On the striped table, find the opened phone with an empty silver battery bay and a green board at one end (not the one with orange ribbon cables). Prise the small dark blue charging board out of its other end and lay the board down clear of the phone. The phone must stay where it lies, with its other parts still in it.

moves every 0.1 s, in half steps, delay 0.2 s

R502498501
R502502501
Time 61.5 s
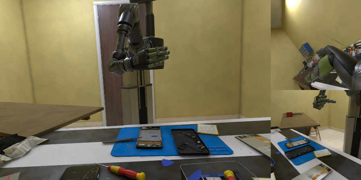C507 R530489421599501514514477404083t516498613i525600610m507602614r489602610l471598591e500430468

R502512501e500514500
R500526503e500528500
R500538503e500540500
R502548501e498548496
R502554501e496554495
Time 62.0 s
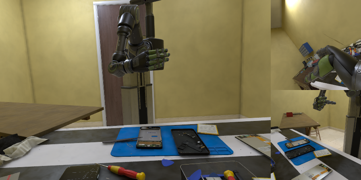C507 R530492421599501514514477404083t516498613i525600610m507602614r489602610l471598591e500433467

R502552501e497552498
R500548503e498550499
R500544503e500548500
R502542501e500546500
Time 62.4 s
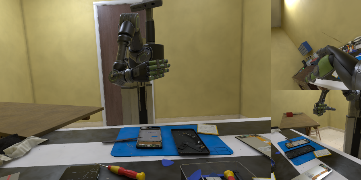C507 R530501421599500514514477404083t516498613i525600610m507602614r489602610l471598591e500443467

R502540501e500544500
R502544501e498546499
R499542502e500544500
R502544501e498546499
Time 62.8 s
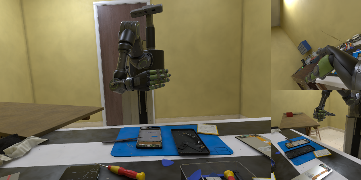C507 R531512421599501514514477404083t516498613i525600610m507602614r489602610l471598591e500453467

R502540501e500542500
R502540501e500542500
R500534503e502538504
R500524503e503530507
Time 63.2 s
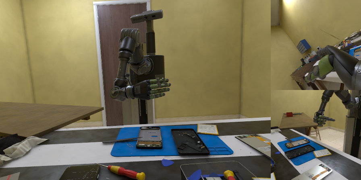C507 R531521421599501514514477404083t516498613i525600610m507602614r489602610l471598591e500462467

R502510501
R502502501
hold
hold
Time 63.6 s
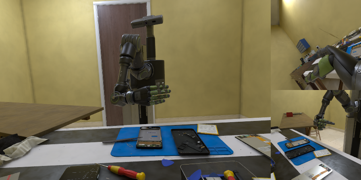C507 R530526421599501514514477404083t516498613i525600610m507602614r489602610l471598591e500468468

hold
hold
Ri499500500m500496500r500499500
Ri496500500m499478497r499485503l500496502
Ri494500499m499456482r498458495l501474506
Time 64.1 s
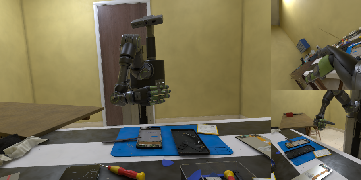C507 R531526421599501514514477404083t516498613i525600610m507602614r489602610l471598591e500468468

Ri494500499m500454461r499446472l503452492
Ri495500499m500471463r500462453l503452471
Rm501491475r500487461l502472463
Ri499503499r501500479l500493475
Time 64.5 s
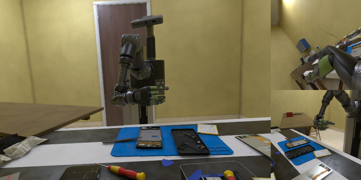C507 R530526421599501514514477404061t516498613i519598610m505553588r487551596l473560592e500468468

Rm500500496l501500491
R500498500t500502500i500496501m500500498r501500497l500501496
R491502489502510511500t500508500i499492502
R480504473505520521500t500512500i499490502
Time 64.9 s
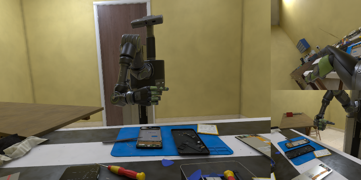C507 R530526421599501514514477404060t516498613i517599609m506550572r488546565l474543560e500468468

R476506468506526526500t500503500i500499500
R476506465506528526500t501515500i501488502m500500498r500500498l501500499
R476506465506530529500t500502500i500501500m500500499r500499500l501500500
R477504467506530529500t500502500i500501500m500500501
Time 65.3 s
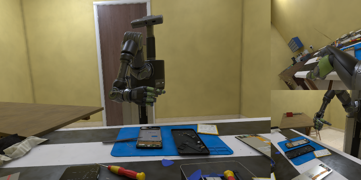C507 R527528416599512503506481402047t516507614i516590611m506550571r488547564l474544558e503465469

R480504469506528526500t500498500i500502500m500500501r500500501
R480504469506528526500
R479506471507528527500
R481506472506528529500
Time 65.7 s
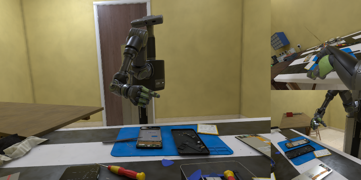C507 R522529408594531484489485402043t516511614i517589612m506550571r488546564l475544558e510460473

R484504474506528529500
R485504472505528528500
R487504474506528526500
R486504475507528527500
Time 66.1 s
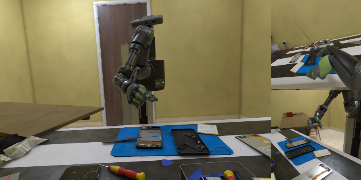C507 R517531401579552467471485406042t517511614i517588612m506550571r488546564l475544558e518457478

R487502476507528527500
R489502477506528529500
R489504477505528528500
R491504479505528528500
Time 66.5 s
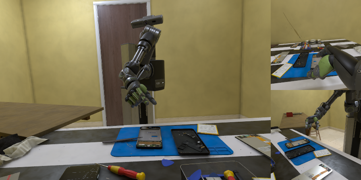C507 R513533395560567457456483412042t517511614i517588612m506550571r488546564l475544558e528457482

R491502481506528526500
R493500483506528529500
R494500484506528529500
R498502486506528529500
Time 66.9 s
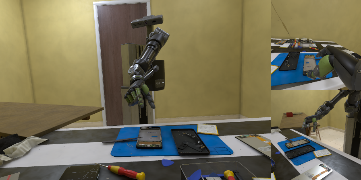C507 R510534391537579450443477421042t517511614i517588612m506550571r488546564l475544558e539460485

R498502489506528526500
R500500493506528526500
R500498497504518518500
R500498500501508508500
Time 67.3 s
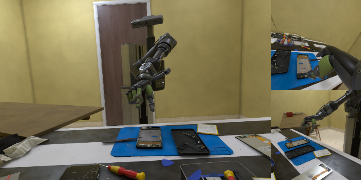C507 R509535388511586450434468432042t517511614i517588612m506550571r488546564l475544558e550467488

R499498502
hold
hold
hold
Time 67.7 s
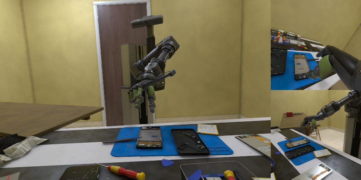C507 R509535387503587450432465436042t517511614i517588612m506550571r488546564l475544558e554471490

hold
R499496502
hold
hold
R500498503
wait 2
R500500500507512497500t500503499i500498500
R501502498513524492500t500508499i500492501m500500499r500500499
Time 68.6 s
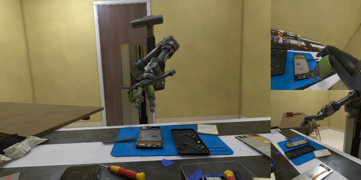C507 R508535387503587450432465436042t517511614i517588612m506550571r488546564l475544558e554471490

R504502498518530488500t499500500i499500500m500499500r499500500
R504502498520532489500t500505500i500497501m500499500
R504504498520532489500t500498500i500502500m500500501
R504506498519530491500i500501500e462492471
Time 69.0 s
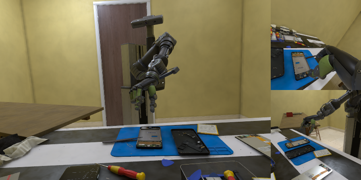C507 R509536387500591459420475445036t516515613i517585613m506550570r488546563l475544558e549466488

R502506497517530490500r501500500
R502508497518532488500
R502510497520532489500
R502512497520530489500
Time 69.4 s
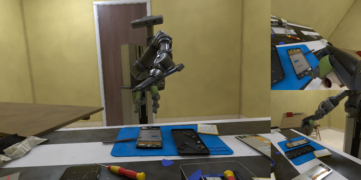C507 R509537386499596471408488462038t516514613i517586613m506550571r488546564l475544558e542464483

R502512497517530490500
R501514498517530490500
R501516498520530489500
R501518498520530489500
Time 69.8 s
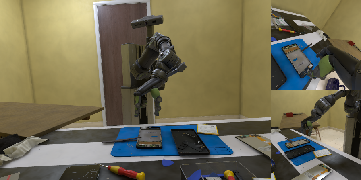C507 R510540386501599484402499483038t516514613i517586613m506550571r488546564l475544558e537469474

R501518498518532488500
R501518498517530490500
R500510500509518494500
R499502502504506498500
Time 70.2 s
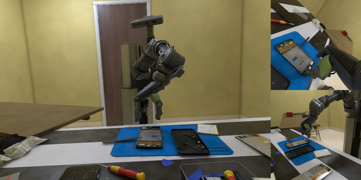C507 R510544385507600496400507505038t516514613i517586613m506550571r488546564l475544558e532478465

hold
hold
hold
R496506502t500498500i500502500
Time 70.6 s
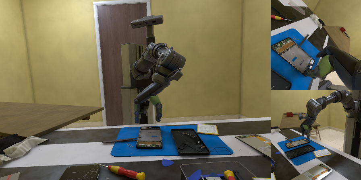C507 R510545385509600500401509511038t516514613i517586613m506550571r488546564l475544558e529483462

R492512504
R490514503
R494512501
R497510500i499501500
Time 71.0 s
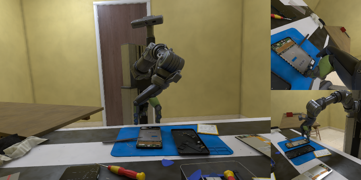C507 R509547385509600499401509511039t516512613i517587612m506550571r488546564l475544558e529483462

R499508502
R500506503
R500504503
R500504503
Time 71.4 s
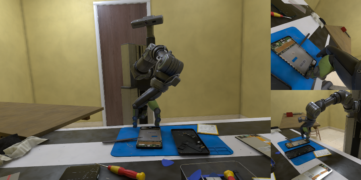C507 R508550385509600499401509511041t516512613i517587612m506550571r488546564l475544558e528484461

R500504503
hold
hold
hold
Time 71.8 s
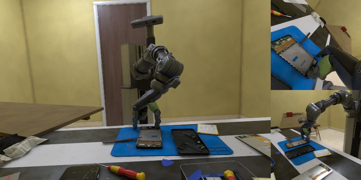C507 R508551385509600499401509511041t516512613i516588612m506550571r488546564l475544558e529485461

hold
hold
hold
hold
Rt500501500
hold
hold
hold
hold
R499498502
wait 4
Rt500500501
hold
hold
hold
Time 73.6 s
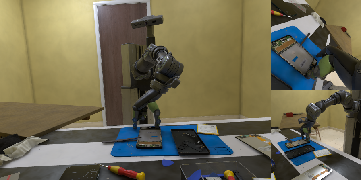C507 R508551385509600499401509511040t516512614i516588612m506550571r488546564l475544558e529485461

hold
Rt500500499
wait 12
Rt500501500
hold
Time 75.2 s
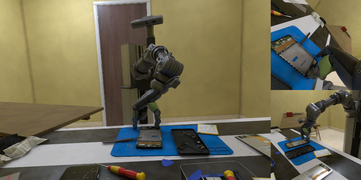C507 R508551385509600499401509511041t516512613i516588612m506550571r488546564l475544558e529485461

hold
R500500503
R500502503
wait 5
Rt500500501
hold
Rt500501501
Rt500501500
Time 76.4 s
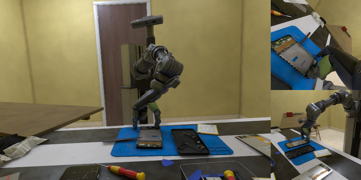C507 R508551385509600499401509511040t516512613i516588612m506550571r488546564l475544558e529485461

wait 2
R499498502
R499494502
R502492501
R503490502
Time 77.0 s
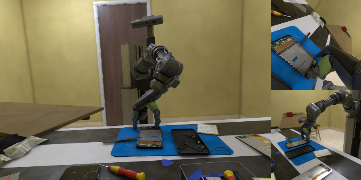C507 R508551385509600499401509511040t516512614i516588612m506550571r488546564l475544558e528485461

R507492505t500499500
R507496505
R507498505
R505500503
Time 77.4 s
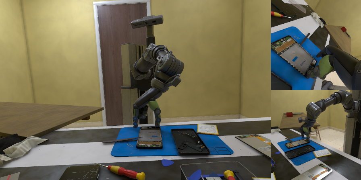C507 R509550385509600499401509511040t516512614i516588612m506550571r488546564l475544558e529484461

hold
hold
R500498503
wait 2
R499500502
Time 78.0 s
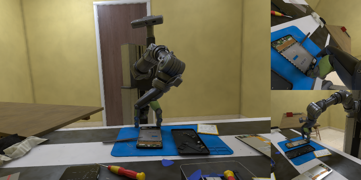C507 R510550386509600499401509511041t516512614i516588612m506550571r488546564l475544558e529484461

hold
R499502502
R500502503
hold
R498500503
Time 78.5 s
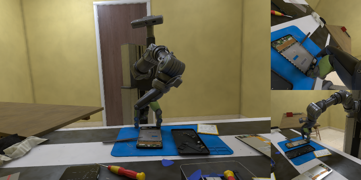C507 R510551386509600499401509511041t516512614i516588612m506550571r488546564l475544558e529485461

R498502503
R498502503
R499504502t500501499
R499504502
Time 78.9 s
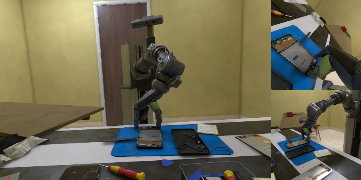C507 R510551386509600499401509511042t516511614i516588612m506550571r488546564l475544558e529485461

Rt500502500
Rt500503500
hold
hold
Rt500504500
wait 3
Rt501504501
R499500502
R499498502
R500496503t501504500
R500494503
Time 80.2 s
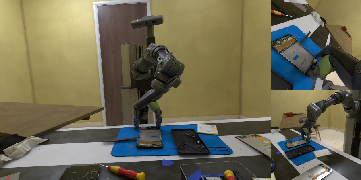C507 R509551386509600499401509511041t516511613i516588612m506550571r488546564l475544558e529485461

hold
Rt500498500
hold
hold
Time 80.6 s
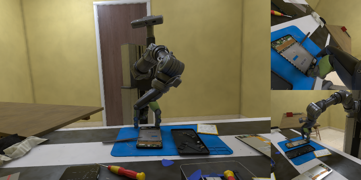C507 R509550386509600499401509511037t517515614i516588612m506550571r488546564l475544558e529484461

hold
Rt500499500
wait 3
R499498504
R499500504
hold
R500502503
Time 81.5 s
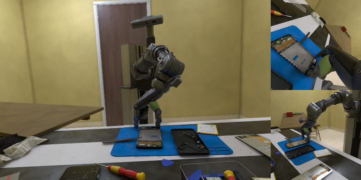C507 R509550386509600499401509511040t516512614i516588612m506550571r488546564l475544558e529484462

R499502502
R499502502
hold
R500500503
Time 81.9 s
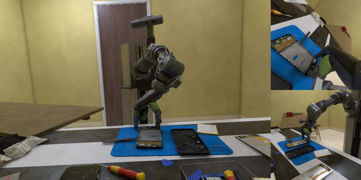C507 R509551386509600499401509511040t516512614i516588612m506550571r488546564l475544558e529484462

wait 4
Rt499499499
hold
hold
hold
Ri500496501
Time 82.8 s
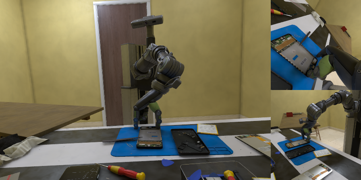C507 R509551386509600499401509511041t516512613i516588612m506550571r488546564l475544558e529484461

Rt500500501
Ri500496501
Ri500495501
Rt500499500i500495500
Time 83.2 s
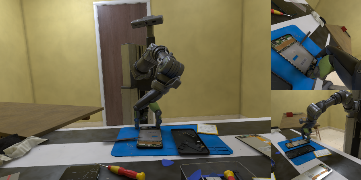C507 R509551386509600499401509511039t516511613i517584613m506550571r488546564l475544558e529484461

Rt500498500
Rt501500500
R502500501t500506500i500496500m500500498r500500499l500500499
Rt500506500i500497500m500499497r500500497l500500498
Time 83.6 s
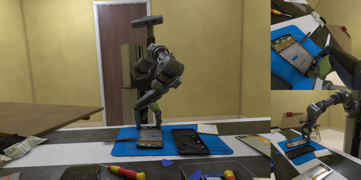C507 R509551386509600499401509511038t516510613i517577613m506550571r488546564l475544558e529484461

Rt500508500i500495500
Rm500500497l500500498
Rm500500497r500500498l500500498
hold
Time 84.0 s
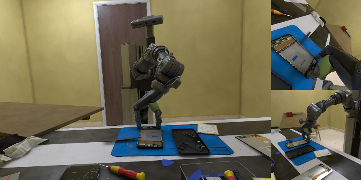C507 R509551386509600499401509511037t516510614i517577613m506549569r488546561l475544556e529484461

R499500502m500500498r500500498
Rl500501499
hold
hold
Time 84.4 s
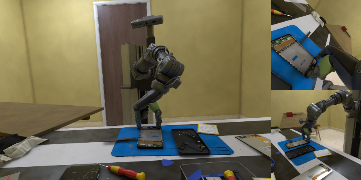C507 R509551386509600499401509511037t516510614i517577613m506550566r488546559l474544554e529484461

hold
hold
hold
hold
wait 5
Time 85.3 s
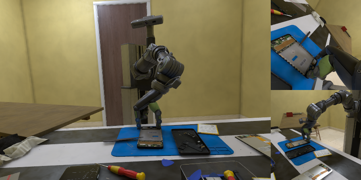C507 R509551386509600499401509511037t516510614i517577613m506550565r488546559l474545554e529484461

hold
hold
hold
Rt501508500
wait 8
Ri500496500
hold
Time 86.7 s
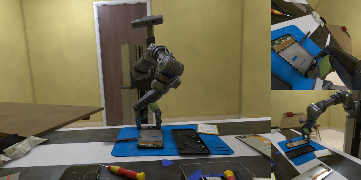C507 R509551386509600499401509511037t516510614i517577613m506550565r488546559l474545554e529484461

hold
hold
hold
hold
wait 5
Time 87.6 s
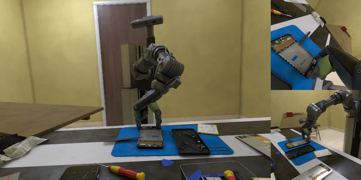C507 R509551386509600499401509511037t516510614i517577613m506550565r488546559l474545554e529484461

hold
hold
hold
hold
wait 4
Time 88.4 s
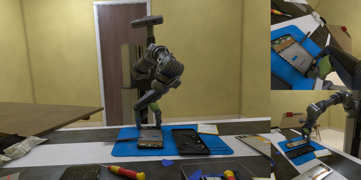C507 R509551386509600499401509511037t516510614i517577613m506550565r488546559l474545554e529484461

hold
hold
hold
hold
Rt502508500
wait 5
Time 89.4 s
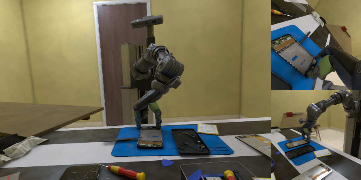C507 R509551386509600499401509511037t517510614i517577613m506550565r488546559l474545554e529484461

hold
hold
hold
Rt501508500
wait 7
Rt500508499
hold
hold
hold
Rt501508500
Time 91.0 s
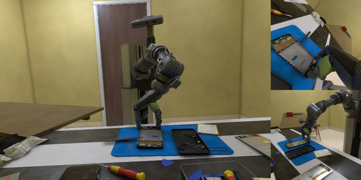C507 R509551386509600499401509511037t516510613i517577613m506550565r488546559l474545554e529484461

hold
hold
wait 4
R500500503500500497500
R500498503499500494500
